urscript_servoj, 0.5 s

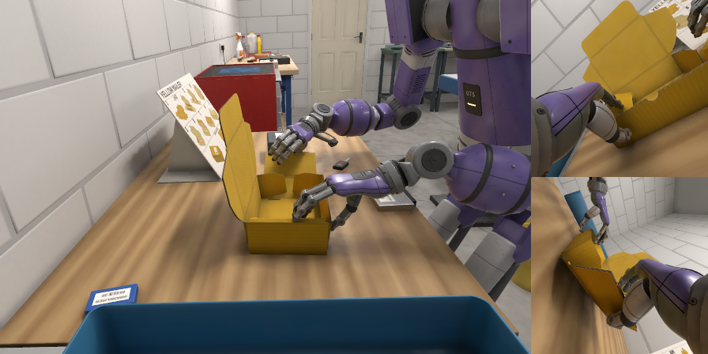R joints 8 25 2 113 89 -39 -98, 458 -162 875, 73 23 -64, 23 80 55, 55, tips 15 12 124, 21 82 126, 4 82 125, -12 82 122. L joints 7 19 -17 127 -9 -43 22, 437 126 853, 46 -6 -88, -87 16 -47, 56, tips 19 -26 125, 25 -87 129, 5 -107 126, -15 -110 121. Torso joints 456. Base. Camera 650 695 1210, -16 -90 -39, -98 19 -4
servoj([0.1441, 0.4387, 0.0357, 1.9730, 1.5449, -0.6751, -1.7055]) # right
rq_move(109) # right
set_thumb([0.015, 0.012, 0.124]) # right
set_index([0.021, 0.082, 0.126]) # right
set_middle([0.004, 0.082, 0.125]) # right
set_ring([-0.012, 0.082, 0.122]) # right
servoj([0.1154, 0.3390, -0.2971, 2.2236, -0.1505, -0.7573, 0.3872]) # left
rq_move(105) # left
set_thumb([0.019, -0.026, 0.125]) # left
set_index([0.025, -0.087, 0.129]) # left
set_middle([0.005, -0.107, 0.126]) # left
set_ring([-0.015, -0.110, 0.121]) # left
set_torso([0.456])
set_base([0.000, 0.000, 0.0000])

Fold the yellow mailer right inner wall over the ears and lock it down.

servoj([0.1978, 0.2850, -0.0274, 1.9042, 1.6545, -0.6495, -1.8331]) # right
rq_move(113) # right
set_thumb([0.016, 0.013, 0.124]) # right
set_middle([0.004, 0.081, 0.125]) # right
servoj([0.1226, 0.3463, -0.2991, 2.2158, -0.1332, -0.7656, 0.3850]) # left
rq_move(109) # left
set_thumb([0.018, -0.027, 0.125]) # left
set_index([0.025, -0.086, 0.129]) # left
set_middle([0.004, -0.106, 0.125]) # left
set_ring([-0.012, -0.105, 0.123]) # left
set_base([0.000, 0.000, -0.0003])
